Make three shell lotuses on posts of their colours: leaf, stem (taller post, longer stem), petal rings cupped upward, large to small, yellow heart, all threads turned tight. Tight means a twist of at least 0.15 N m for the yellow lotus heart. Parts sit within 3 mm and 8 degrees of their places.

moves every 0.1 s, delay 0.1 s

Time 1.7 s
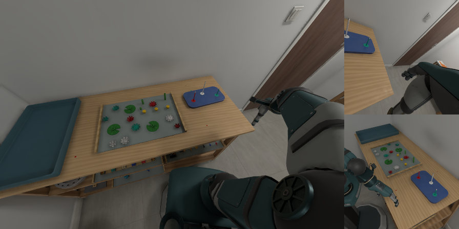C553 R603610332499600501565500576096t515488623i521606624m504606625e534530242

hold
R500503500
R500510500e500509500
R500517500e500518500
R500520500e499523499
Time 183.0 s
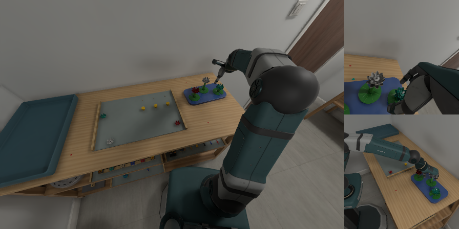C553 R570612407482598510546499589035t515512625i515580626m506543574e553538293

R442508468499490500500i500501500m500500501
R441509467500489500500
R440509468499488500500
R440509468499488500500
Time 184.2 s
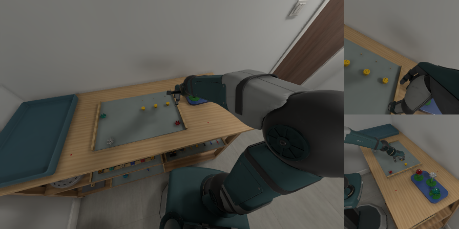C553 R501622367481598499493499600033t515514625i515580626m506543575e542529265

R438509466499484501500
R438509465500484501500
R438509465500483500500
R438509465500483500500
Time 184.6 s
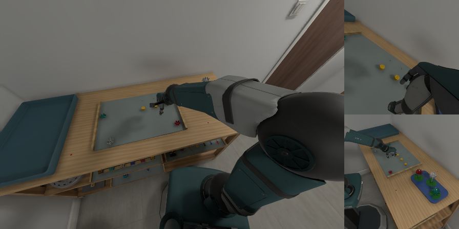C553 R475626352482598494468500595033t515514625i515580626m506543575e538530265

R438509465499484501500
R438509465499485501500
R438509464500485501500
R438509464500485501500
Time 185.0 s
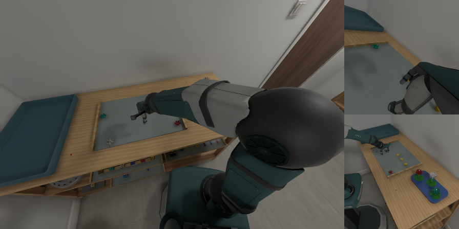C553 R452629339484598490448500585033t515514625i515580626m506543575e531531269

R438509464500486501500
R440509465500486500500
R445509467500488500500
R451510470500490501500
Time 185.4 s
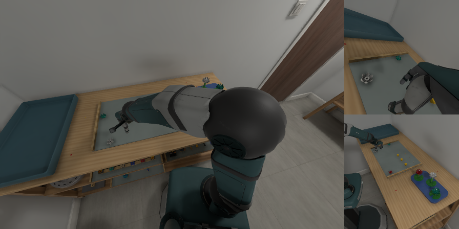C553 R429633326487598487432500574033t515514625i515580626m506543575e520534272

R460511475500492501500
R468512480500494501500
R478512486
R487511491500498501500
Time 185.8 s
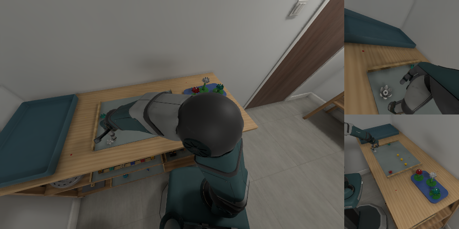C553 R417637318488598486426500568033t515514625i515580626m506543575e513537273

R494507496
R497505498
R498502499500500500500
R499501499
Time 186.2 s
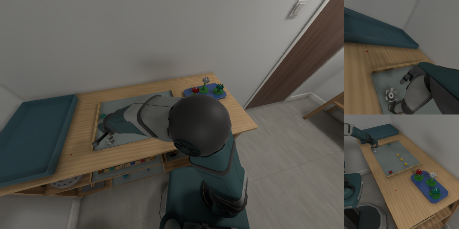C553 R414640317487598486425500567033t515514625i515580626m506543575e509539274

hold
hold
hold
R500507499t500505500i500495500
R499513498
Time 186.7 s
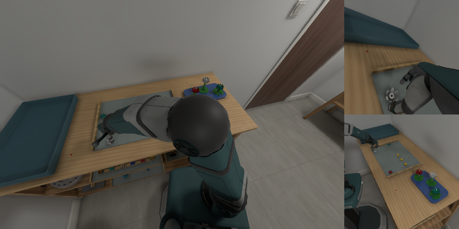C553 R414640317487598486425500567033t515514625i515580626m506543575e509539274

R499515498500499500500i500495500
R499513499t500504500i500494500
R500510499t500504500
R499507499t500504500i500494500
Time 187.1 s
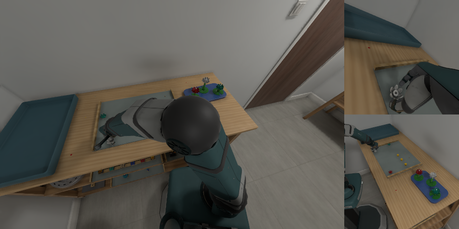C553 R413646316488598486425500566024t515519625i515573626m506543575e506540275

Rt500505500i500494500
R500501500t500505500i500494500
Rt500505500i500494500
Rt500505500i500494500
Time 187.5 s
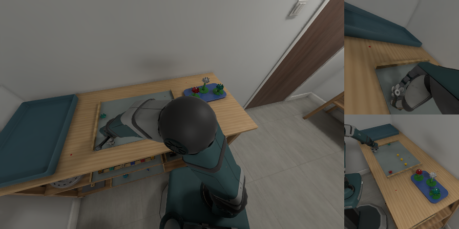C553 R413647316487598486425500566015t516525625i516566626m506543575e505541275

Rt500503499i500496499m500500499
Rt500508498i501492497m500500498
Rt501513496i502488495m500500497
Rt501514496i502487496m500500497
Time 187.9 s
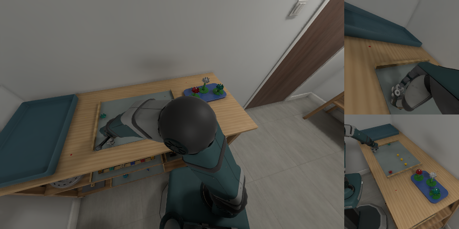C553 R413647316487598486425500566013t515526625i516564625m506544573e505541275

R500497500t501514496m500500497
R500494500m500500497
R500490500m500500497
R500486500m500500497
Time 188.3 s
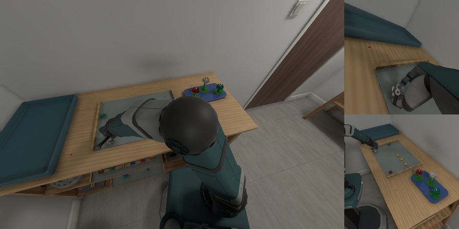C553 R413645316487598486425500566012t516527624i516564625m506544570e506541275

R500485500
R501486500m500500497
R500491500
Rm500500497
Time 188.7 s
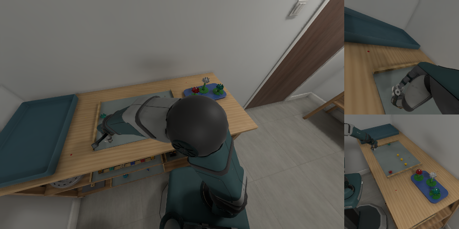C553 R413639316487598486425500566012t516527624i516565625m506544566e509539274

hold
hold
R505493503500501500500t501512497m500501498
R510487507500502500500
R519484513500504500500
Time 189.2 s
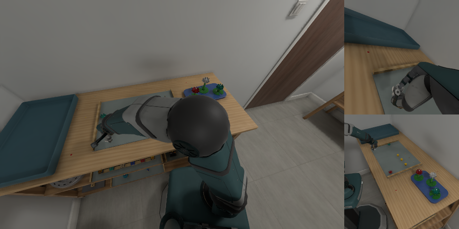C553 R415638317487598486425500567012t516527624i516564625m506544563e511538273

R528487519500506500500
R538488527500509500500
R545489533500511500500
R551490537500512499500
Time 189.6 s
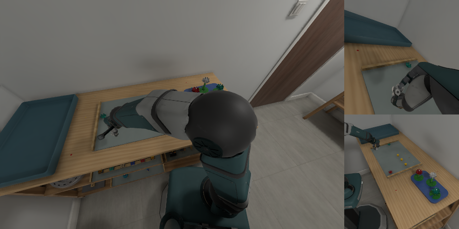C553 R424633324486598487431500572012t516527624i516564625m506545562e518535272

R554490539500513499500
R556490541500514499500
R557491542500515499500
R558491543500515499500
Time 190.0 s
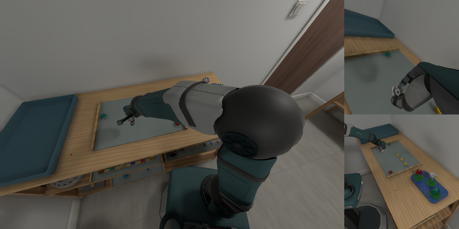C553 R448628340483598490448500585012t516527624i516564625m506545562e530531270

R558491542500515499500
R558491542501515499500
R559491542501515500500
R559491542500516499500
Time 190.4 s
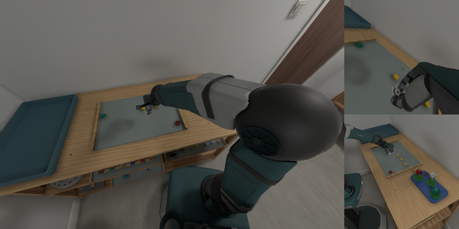C553 R467625354482598493465500593012t516527624i516564625m506545562e534531270

R559490542500515499500
R559490543501515499500
R560490542501515499500
R560491542500515499500
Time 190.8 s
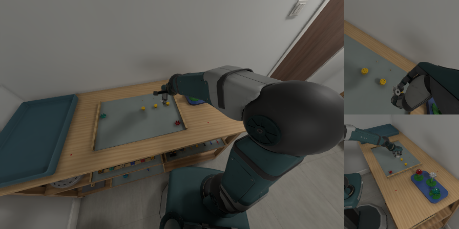C553 R492621373481598498488500599012t516527624i516564625m506545562e538531273

R559491541500514499500
R559491542501513499500
R559491541501513499500
R559491541501513500500
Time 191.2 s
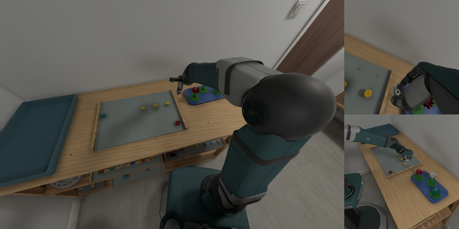C553 R512617387481598500505501600012t516527624i516564625m506545562e540532278

R559491541501512500500
R560491540500511499500
R559491540500510499500
R554493537501509500500
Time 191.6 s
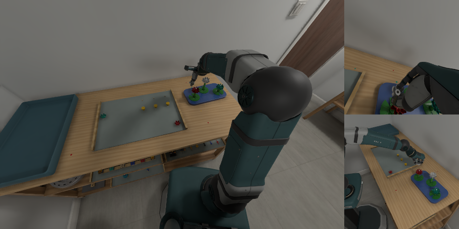C553 R534614403481598504522501598012t516527624i516564625m506545562e544535288

R548495532501508500500
R540499526501507500500
R532502522501505500500
R523505515501503499500
